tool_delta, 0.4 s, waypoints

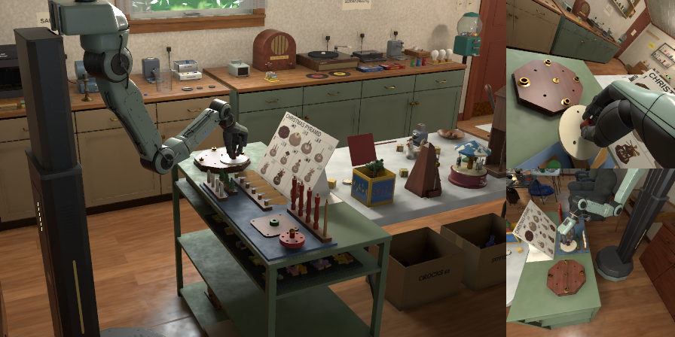R -74 844 2228, 1 100 4, 51 -4 86, 11, tips 20 38 149, 31 69 151, 8 68 150, -14 51 67. Base. Camera 1772, 0 38 92, 100 -1 0

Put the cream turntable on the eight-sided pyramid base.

R577570523498500524489t501513497i498493498m500494498r500500500
